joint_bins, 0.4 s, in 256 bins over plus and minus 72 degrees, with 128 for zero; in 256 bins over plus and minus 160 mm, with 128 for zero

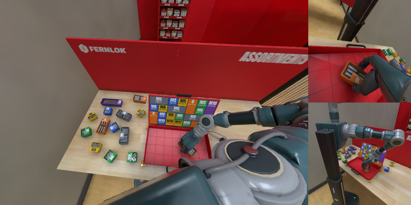R joints 53 89 -111 120 107 -39 -104, 178 -267 42, -1 -1 -100, -33 94 -1, 48, tips 15 15 124, 23 79 125, 6 78 125, -10 40 63, -21 39 57. Torso joints 851. Base. Head -20 55. Camera 119 -31 712, 54 -19 -82, -34 -94 0

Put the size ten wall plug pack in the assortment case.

130 133 131 132 131 119 124 89 128 129 128 128 127 128 128 127 128 128 128 126 128 129 126 128 128 128 128 128 128
